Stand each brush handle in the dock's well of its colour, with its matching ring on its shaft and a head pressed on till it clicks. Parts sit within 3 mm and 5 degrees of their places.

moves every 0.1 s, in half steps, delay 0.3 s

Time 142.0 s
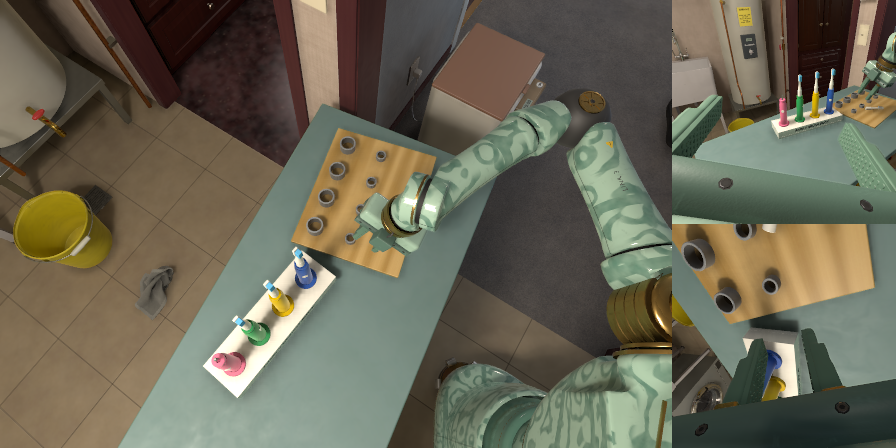C570 R508702321464593502579532447033e593652352 L501644171450507586584529546110e570687087

R529524554474528497500
R528526556474528497500
R526532556474528495500
R523536553476526496500
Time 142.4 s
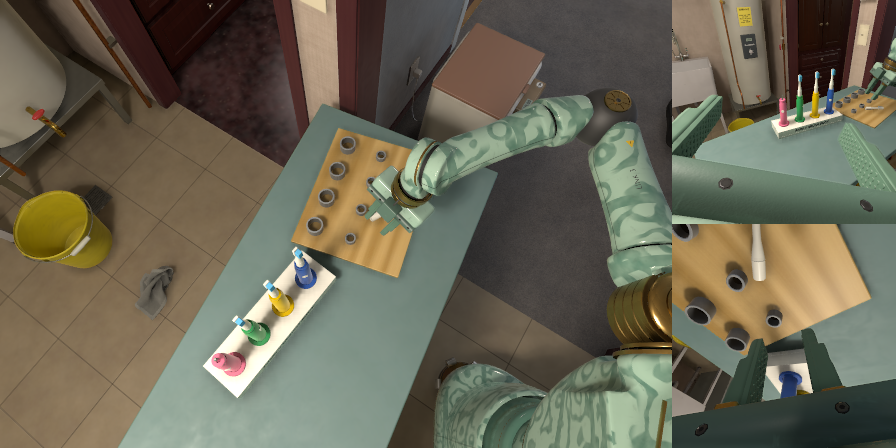C570 R514707331465593491566518427033e603654353 L501644171450507586584529546110e570687087

R513534539486516497500
R504528521
R501516506
hold
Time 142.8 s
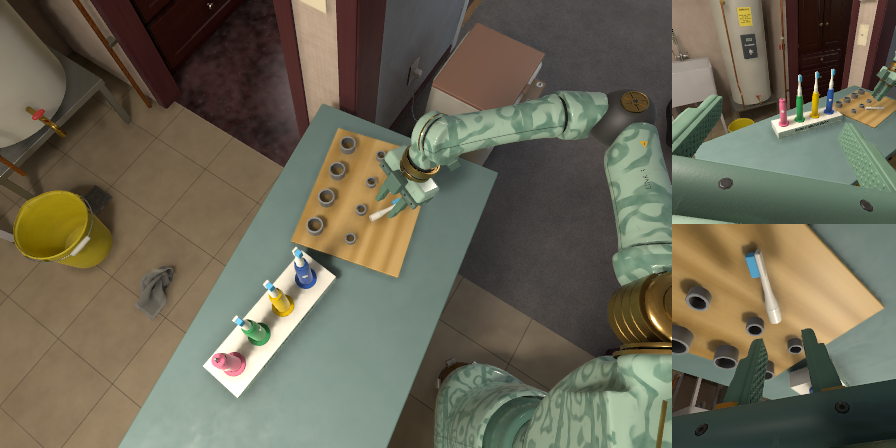C570 R519713343464592481550502413033e610654353 L501644171450507586584529546110e570687087

hold
R496510497
R491522494500500502500
R486534489
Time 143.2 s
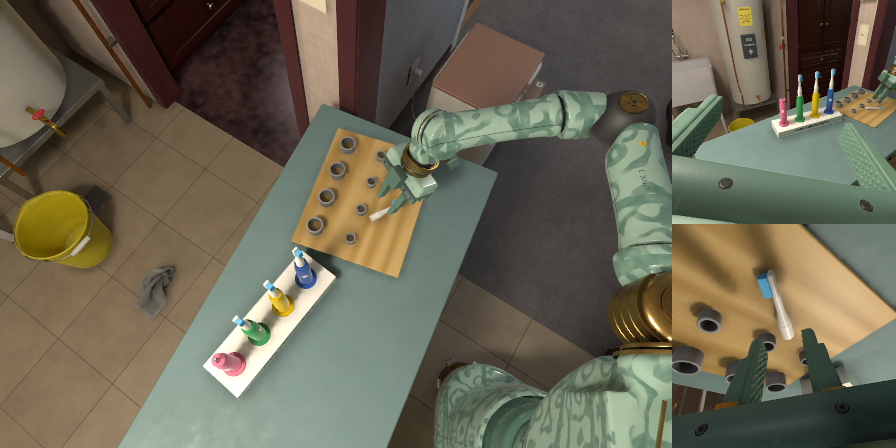C570 R520717346464591481548500412033e611655353 L501644171450507586584529546110e570687087

R486536489
R487534492
R491528494
R493518495
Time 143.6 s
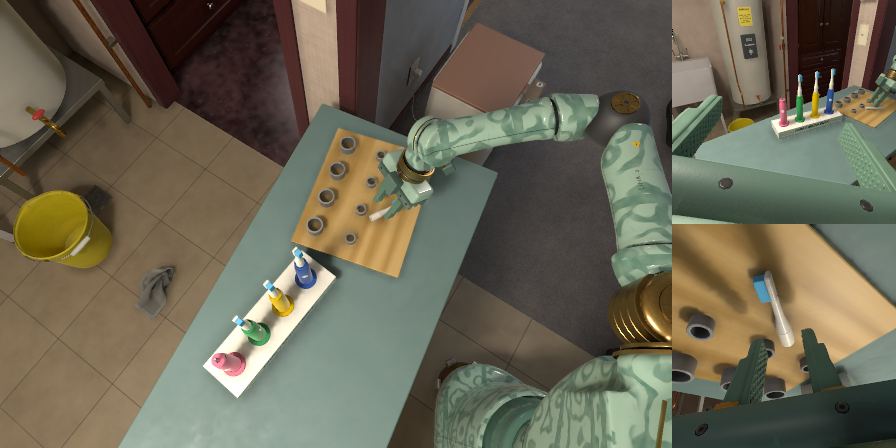C570 R518722344464591480548500412033e608655353 L501644171450507586584529546110e570687087

R496508497
hold
hold
R502500500500500500467
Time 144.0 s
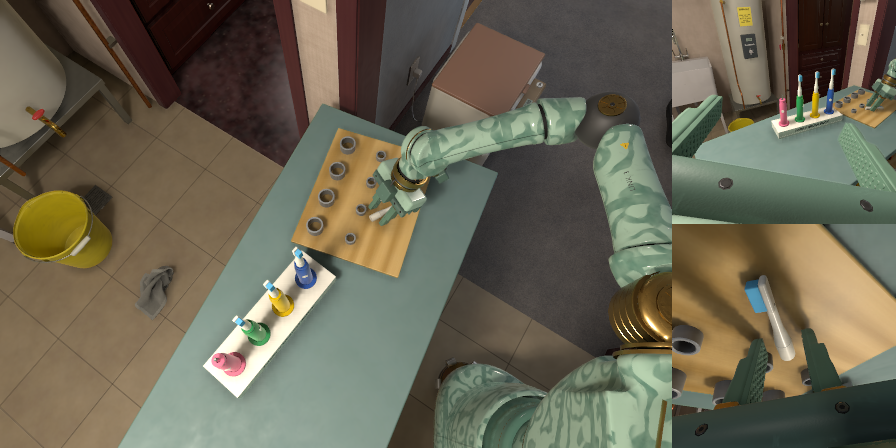C570 R516727343464591480548500412033e605656353 L501644171450507586584529546110e570687087

hold
hold
hold
R500496500
R500484500
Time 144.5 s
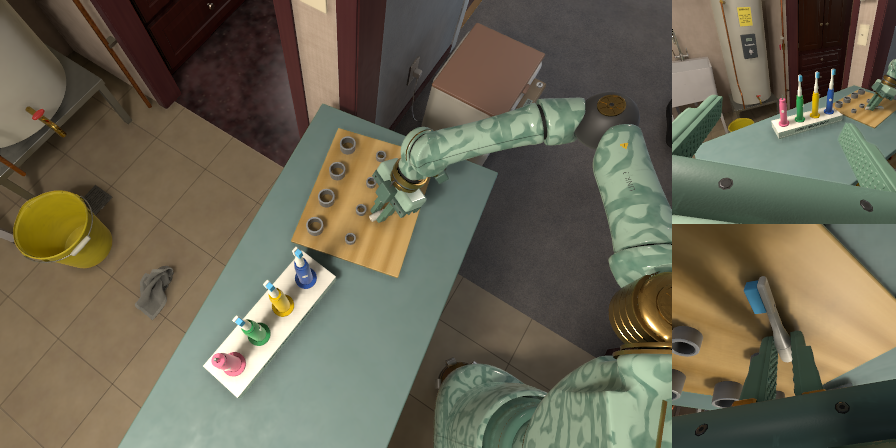C570 R516727343464591480548500412014e605656353 L501644171450507586584529546110e570687087

R498468498
R492450486508494501500
R484436475514486503500
R478436467522480504500
R474440463526476505500
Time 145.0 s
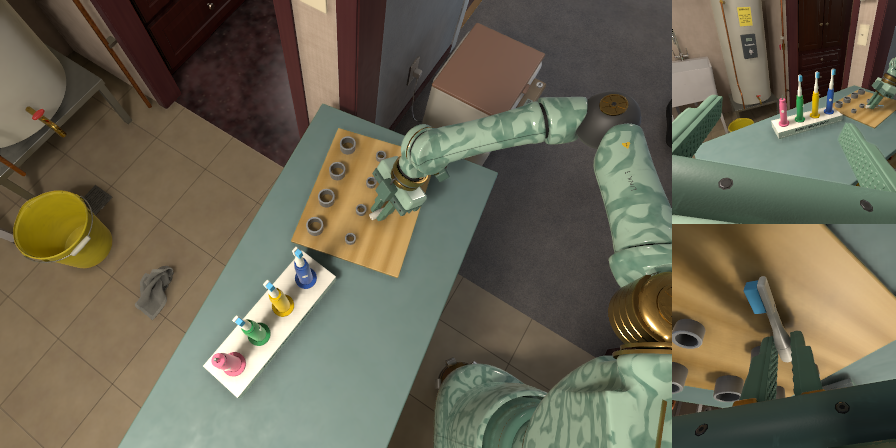C570 R516724343463591481548500412014e605656353 L501644171450507586584529546110e570687087

R473446460527474507500
R475450461527474507500
R475454459528474505500e466484498 Le500502500
R475454461528474505500
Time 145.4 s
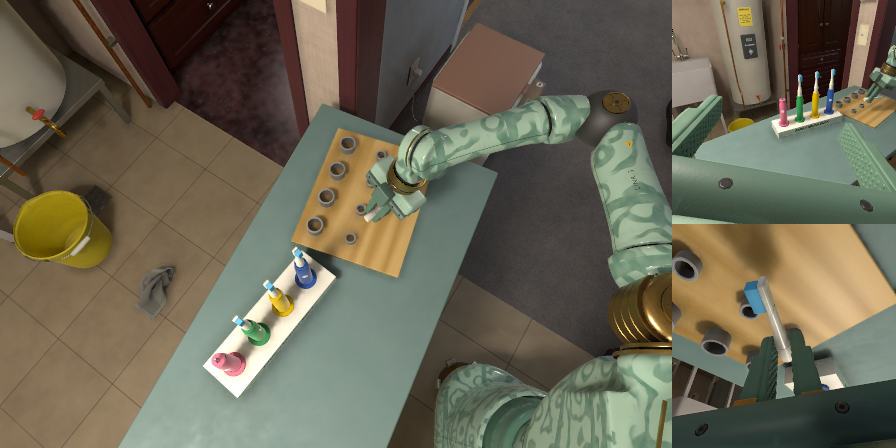C570 R511712337463592489559513420014e603654353 L501644171450507586584529546110e570687087

R474454463528474505500
R477458461528474505500
R475458461527474507500
R474460463527474507500
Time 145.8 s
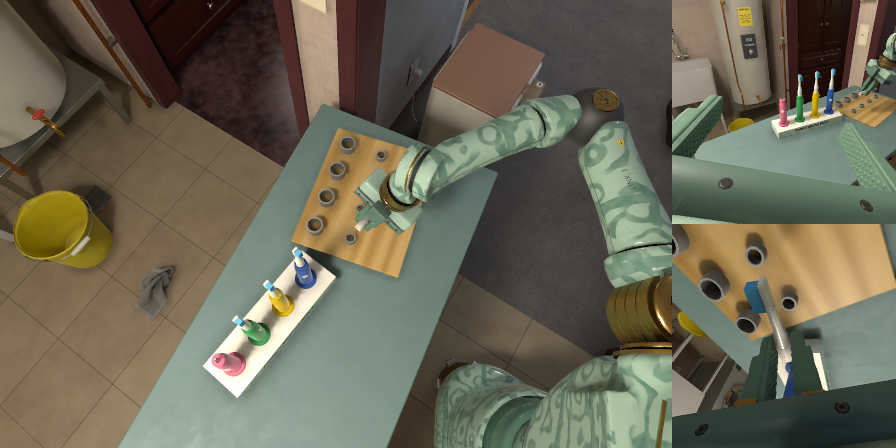C570 R506702329460592500571531437014e596652353 L501644171450507586584529546110e570687087

R474462463528474505500
R474462463528474505500
R473462460528474505500
R473464460527474507500
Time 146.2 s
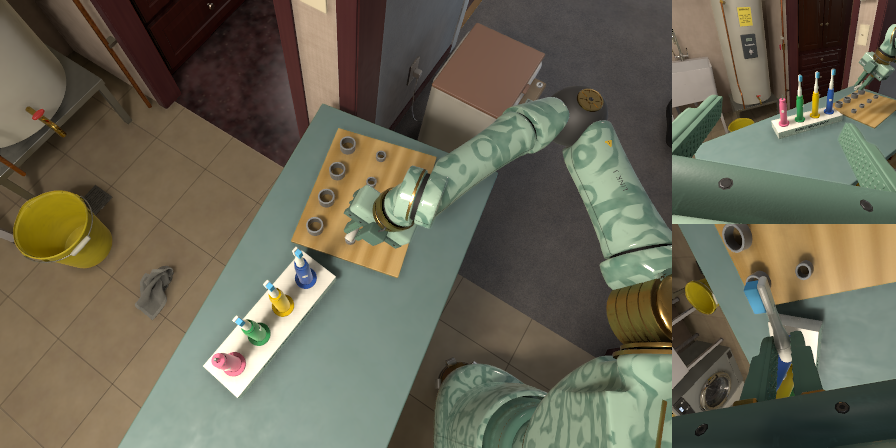C570 R501694321456589510580544459014e587649351 L501644171450507586584529546110e570687087

R473464460527474507500
R472464462527474507500
R473466460528474505500
R471468460528472505500
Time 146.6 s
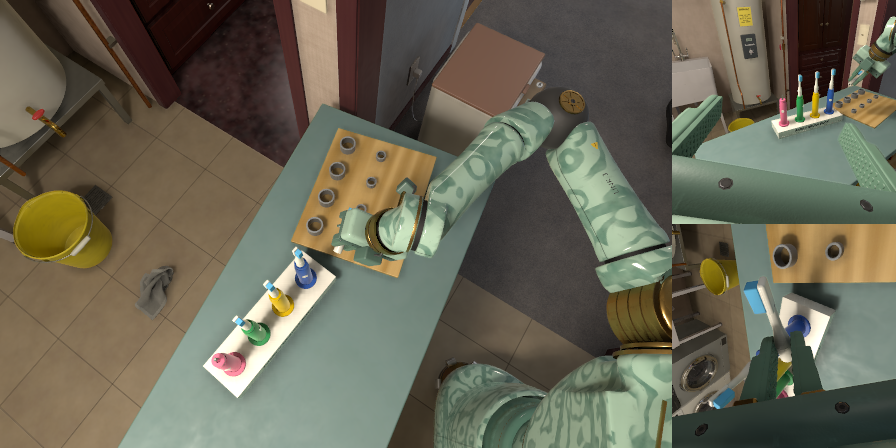C570 R495686313450585519583553484014e578646348 L501644171450507586584529546110e570687087

R469468460528472505500
R468468462527474507500
R469468460527474507500
R469470460529474507500e464482473
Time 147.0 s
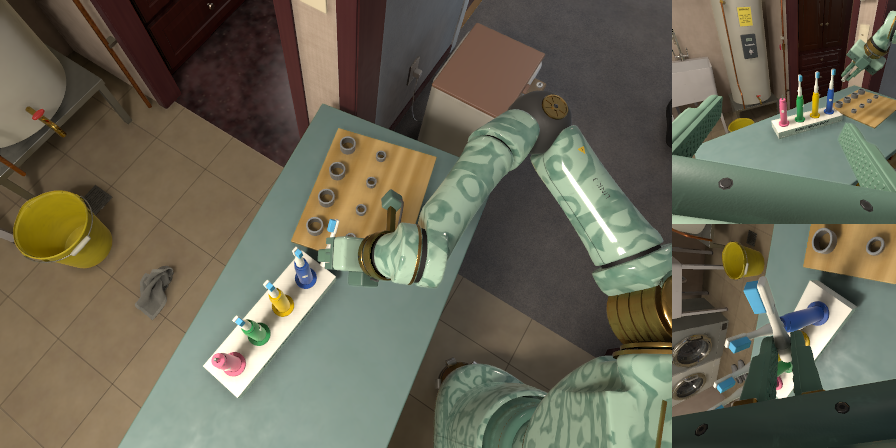C570 R489679305443578524582557511014e569642344 L501644171450507586584529546110e570687087

R467472459530474505500e466482473
R465474457528474505500
R463474457527474507500
R463478457527474507500
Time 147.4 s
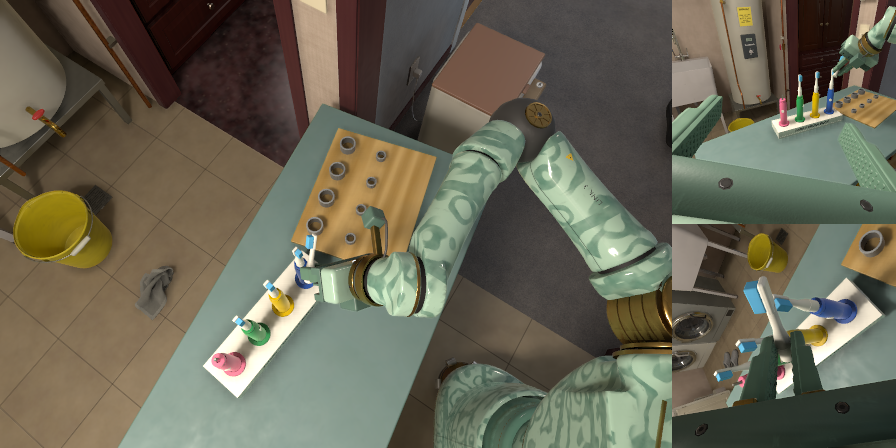C570 R482673297434570528575555538014e561639339 L501644171450507586584529546110e570687087

R461480456527474507500
R457482457528474505500
R455486457528472505500
R453490457527472507500
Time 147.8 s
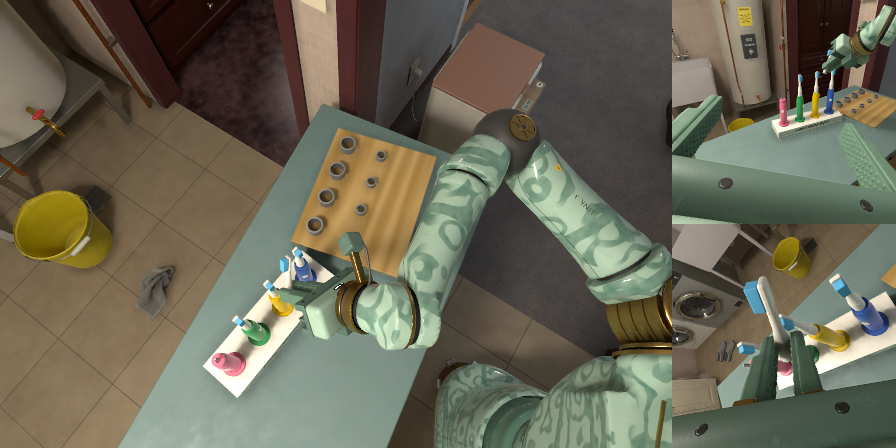C570 R474668288426562528563547561014e554637333 L501644171450507586584529546110e570687087

R451496456527474507500
R449500456527474507500
R447508458527474507500
R446518462525474507500
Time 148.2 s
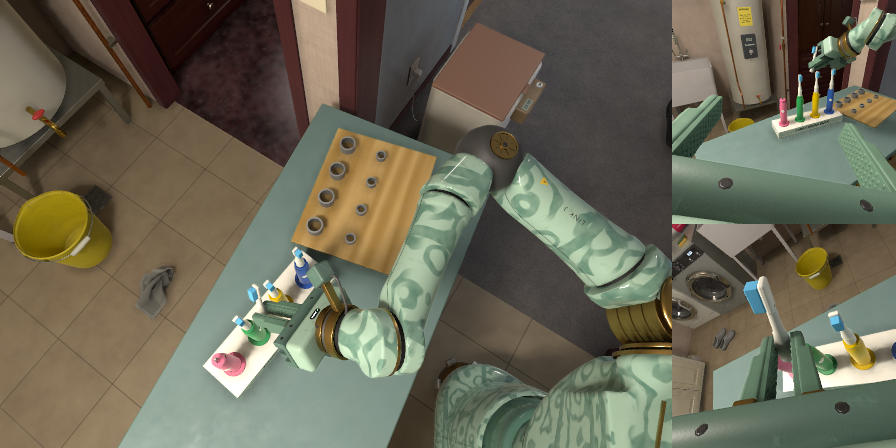C570 R464665279419553525548535581014e547638326 L501644171450507586584529546110e570687087

R447530468528474505500
R448540474528474505500
R455552479523474506500
R464560485519478506500
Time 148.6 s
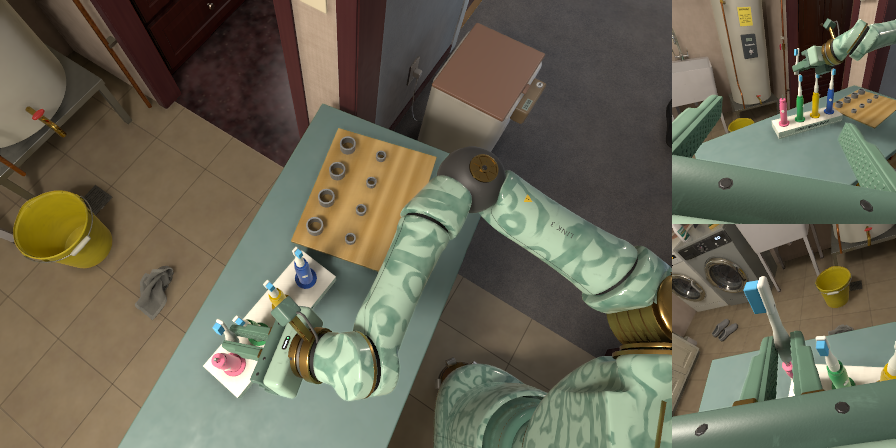C570 R453667270413546519531519593014e541640319 L501644171450507586584529546110e570687087

R481552494512488502500
R494538499e497512495
R502518500
hold
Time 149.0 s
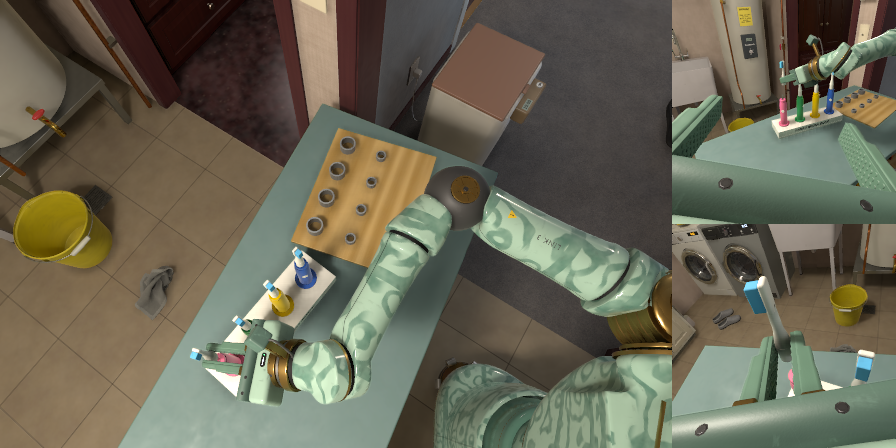C570 R443677265409540511513503599014e538646316 L501644171450507586584529546110e570687087

R502502500500500500500
hold
hold
hold
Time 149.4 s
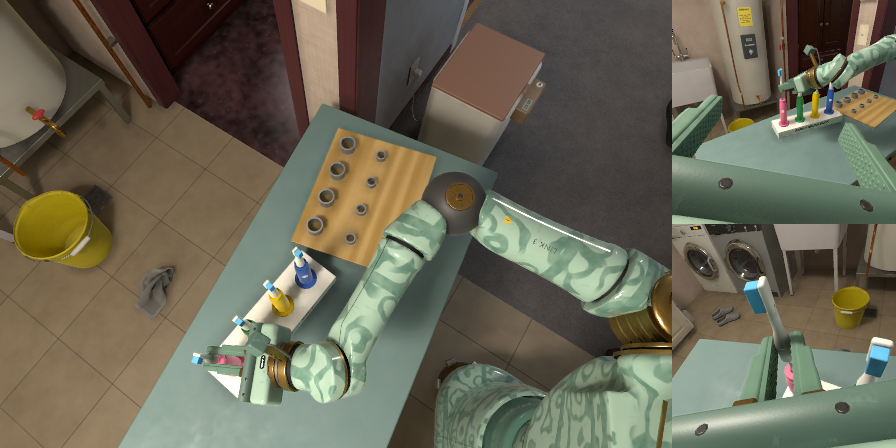C570 R443682265409539510512501599014e537648315 L501644171450507586584529546110e570687087

R500502500
R500508500
R500510500500498498500
R500510502
R500508502
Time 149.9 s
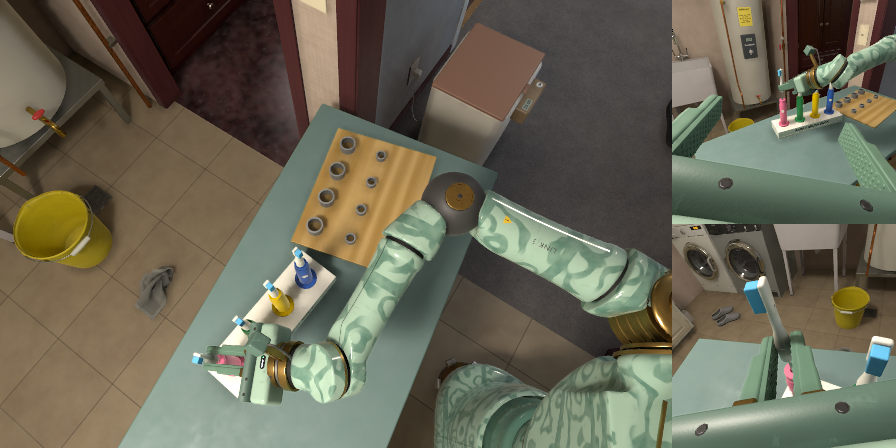C570 R442682265409539510512501599014e537648315 L501644171450507586584529546110e570687087

R502510500
R502508498
R500508500
hold
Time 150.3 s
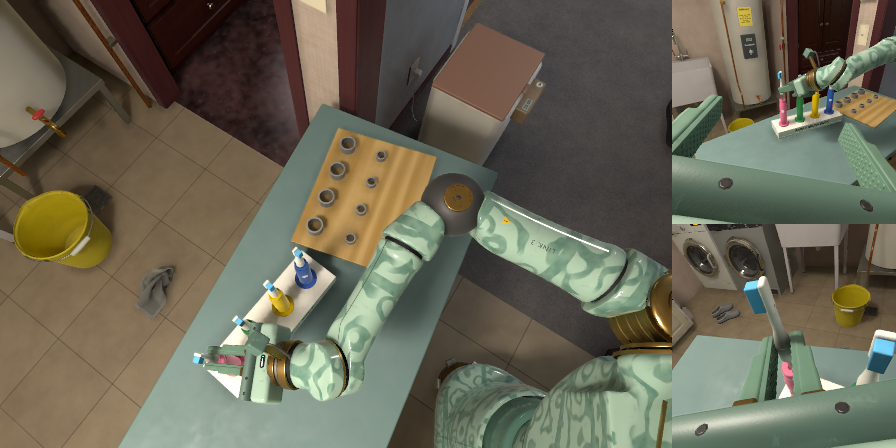C570 R442684266409540510511501599014e537649315 L501644171450507586584529546110e570687087

R502502500
hold
hold
R500506500
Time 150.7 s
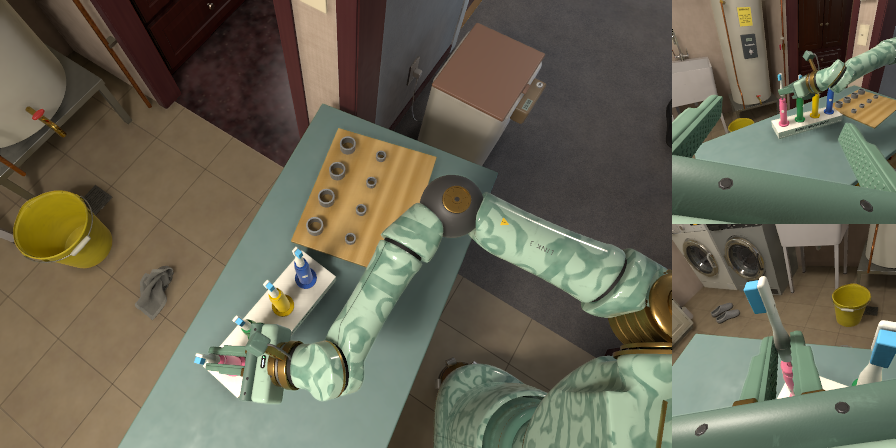C570 R442686265409540510511501599014e537650315 L501644171450507586584529546110e570687087

R500514500
R500522500
R500528500499500496500
R500534500
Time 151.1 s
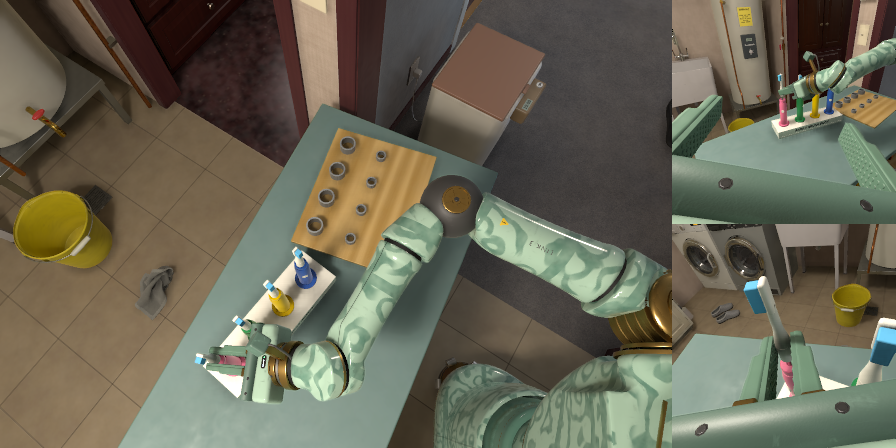C570 R442686265409540510511501599014e537651315 L501644171450507586584529546110e570687087

R498532500499500494500
R500538500499500492500
R498544502498500489500
R498546502498500487500
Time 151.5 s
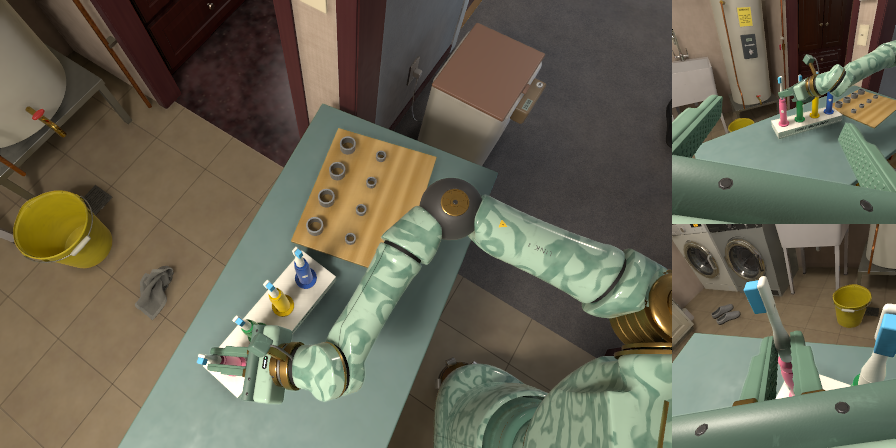C570 R442688265408539510511501599014e537652315 L502643171450507586584529546110e570687087

hold
hold
hold
hold
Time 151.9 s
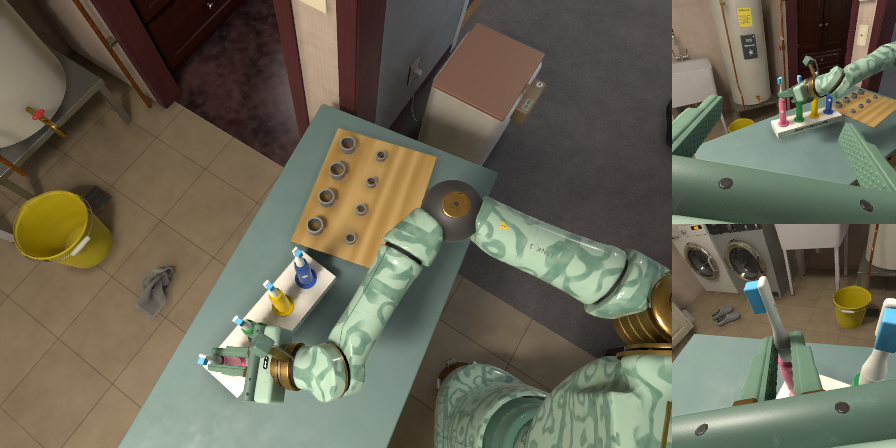C570 R442689265408538510511501599014e537653314 L502643171450507586584529546110e570687087

R500522500499500492500
R500512500499500496500
R500508500
R502506500499498496520
hold
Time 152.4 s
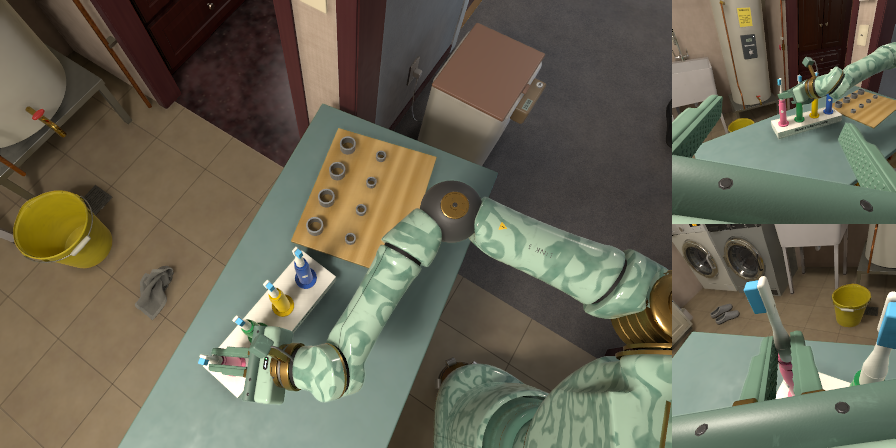C570 R442690265408539510511501599014e537654314 L502643171450507586584529546110e570687087

R500504500500500498500
R500498502
hold
hold
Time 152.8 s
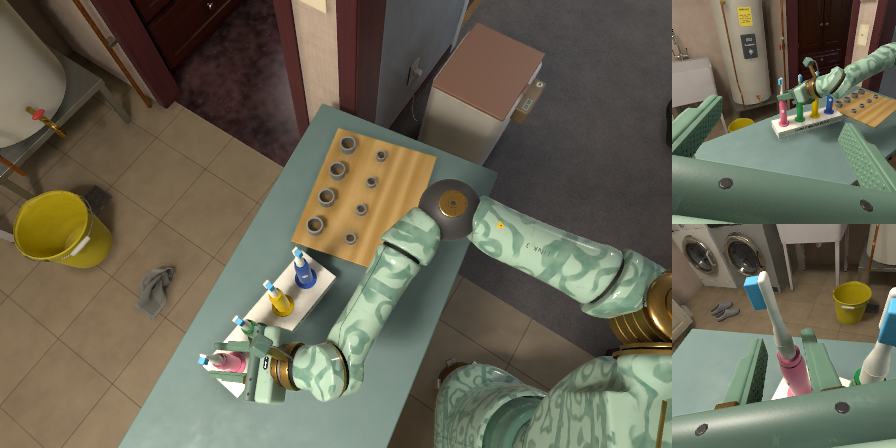C570 R442691265409540509511501599034e537653315 L501644171450507586584529546110e570687087

hold
R500498500500506500500
R500498500500514500500
R500498500500522500500
R500496500500524500500
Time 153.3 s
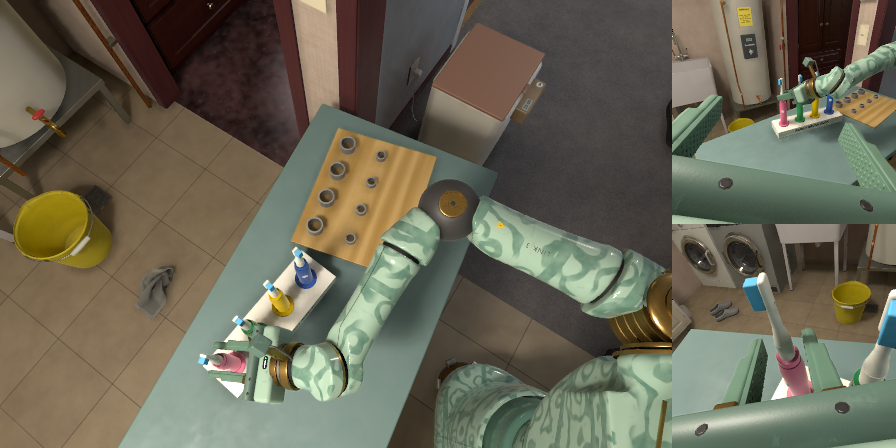C570 R442691265409541510511501599034e537653314 L501643171450507586584529546110e570687087

R500496500498528500500
R502498500498528498500
R502498500500528498500e482500456
R500496502500526498500
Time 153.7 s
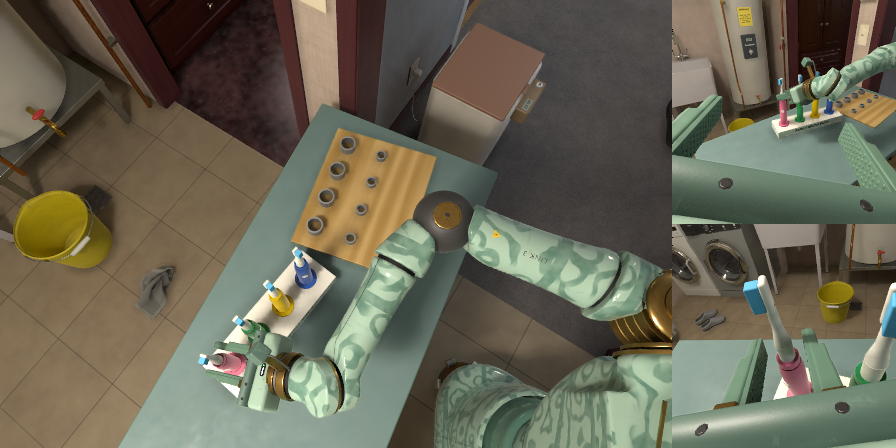C570 R442690266411541522524501597034e534654310 L501644171450507586584529546110e570687087

R500496502500524500500
R500498502500520500500
hold
R502498500
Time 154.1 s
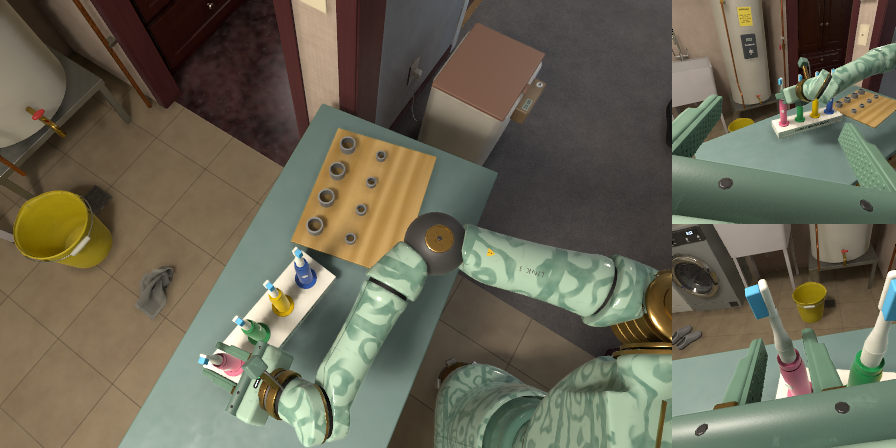C570 R442690266418542538543501590034e530655301 L501644171450507586584529546110e570687087

hold
R502498500500500500466
hold
hold
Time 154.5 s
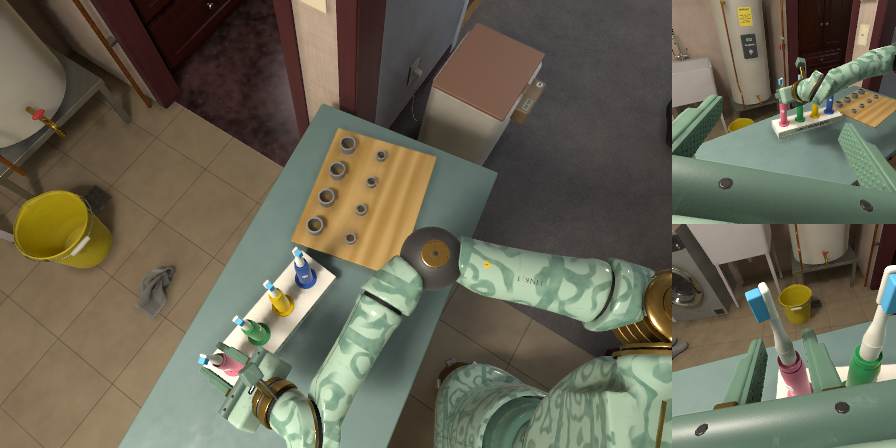C570 R442690266422542546551501586034e529655297 L501644171450507586584529546110e570687087

hold
R500500500500496500500
R500500500500488500500
R500500500500480500500
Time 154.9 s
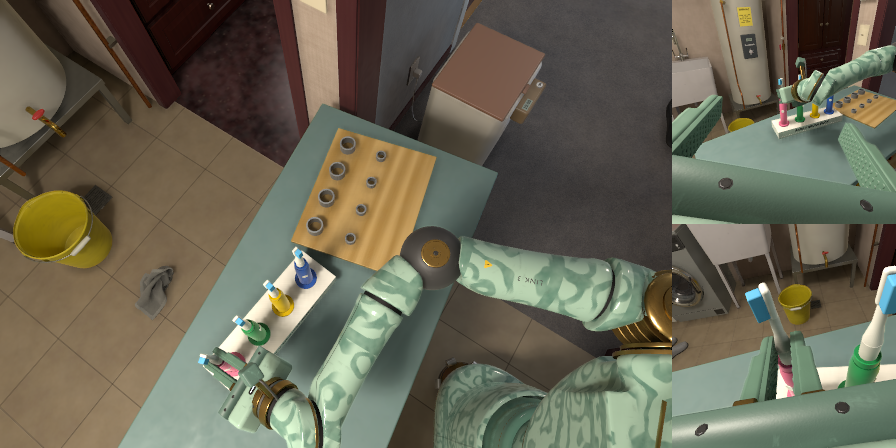C570 R442690266422542546551500586014e529655297 L501644171450507586584529546110e570687087

R502500500500474500500
R500500500500472500500
R500500500500470500500
R500500500500468498500
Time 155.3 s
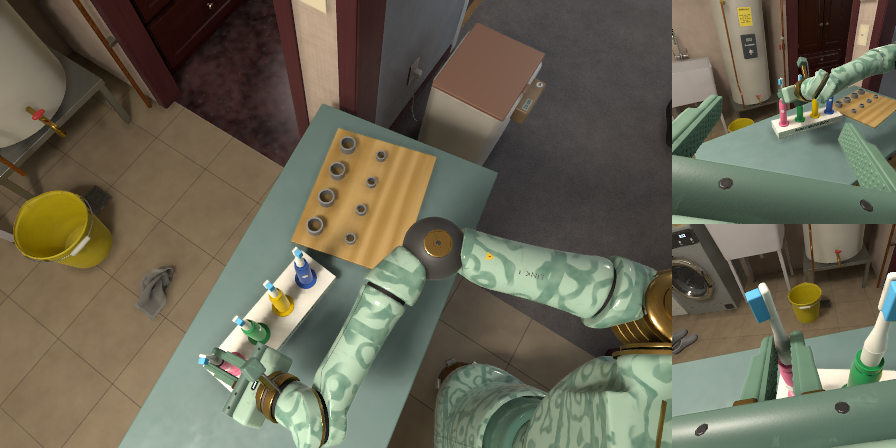C570 R441690266417542538542501591014e530655300 L501644171450507586584529546110e570687087

R500500500500466498500
R500500500500466500500
R502500500500468500500
R502500500500472500500
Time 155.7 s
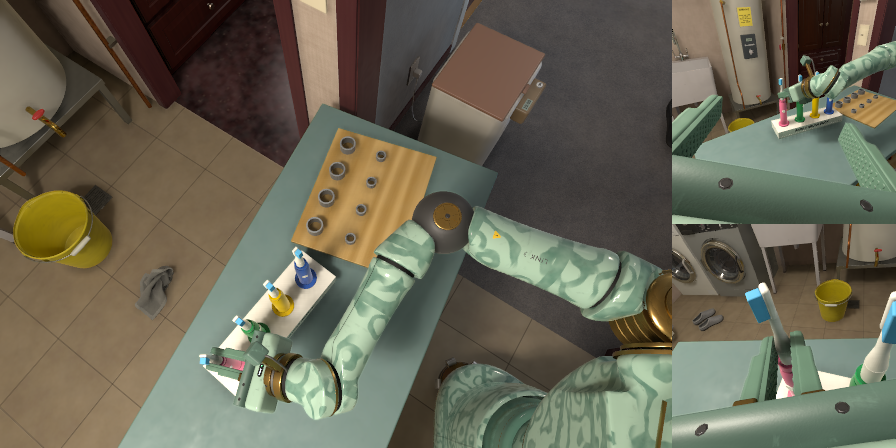C570 R441690266411542518521501598014e534653310 L501644171450507586584529546110e570687087

R500500500500478498500
R500500500500484498520
hold
hold
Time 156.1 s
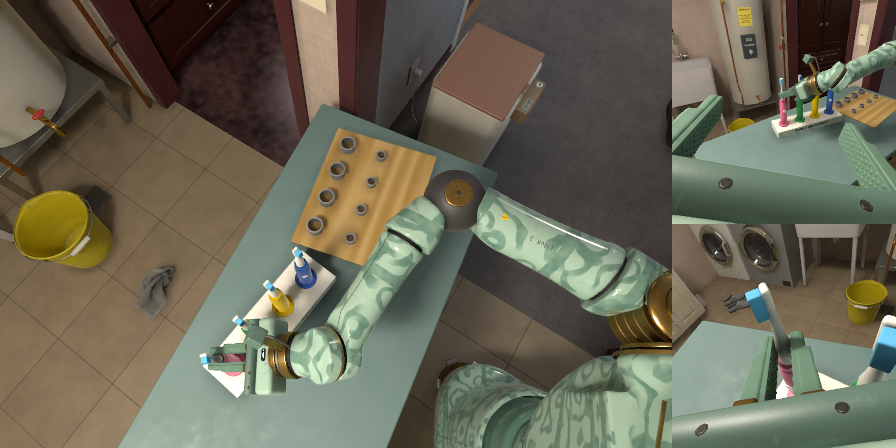C570 R442689266409542498499501600014e539652318 L501644171450507586584529546110e570687087

hold
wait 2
R500500500500508500500
R500500500500516502500
R502498498502522502500
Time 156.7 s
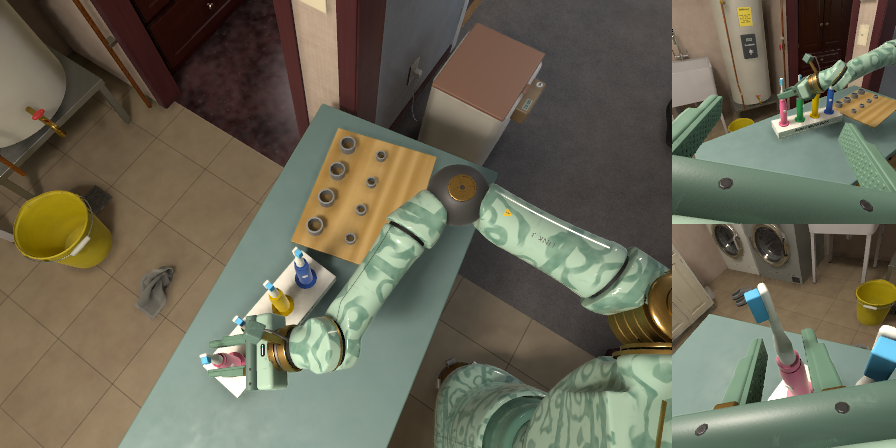C570 R442690266410542494494501600034e540652320 L501644171450507586584529546110e570687087

R502498500502526500500
R502498500500530500500e477498461
R500500500500534500500
R500498500500534500500
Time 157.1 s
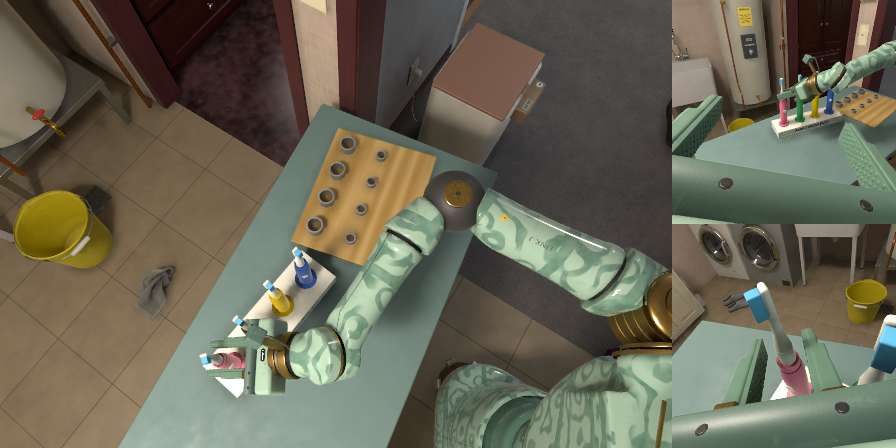C570 R441690266409542503503501600034e538653317 L501644171450507586584529546110e570687087

R502498500500532500500
R504498501500532500500
R502500500502530500500
R500498500502526500500
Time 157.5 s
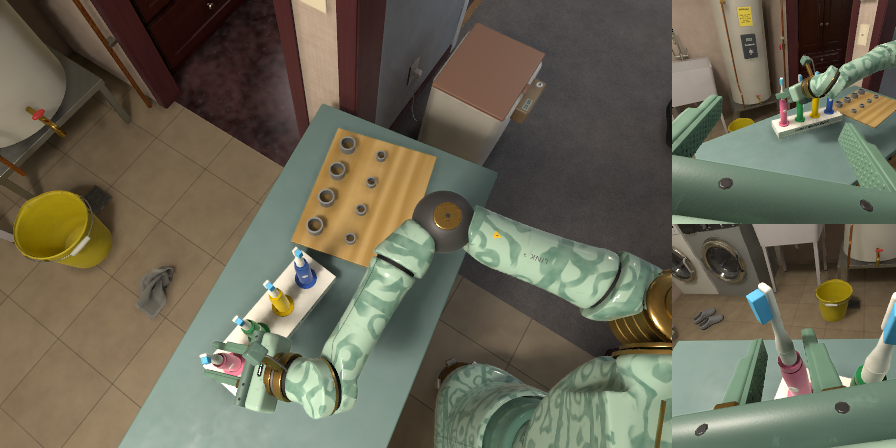C570 R441690266412542523526501597034e533653309 L501644171450507586584529546110e570687087

R502498500500520500500
R502498500500512500500
R502500502
hold
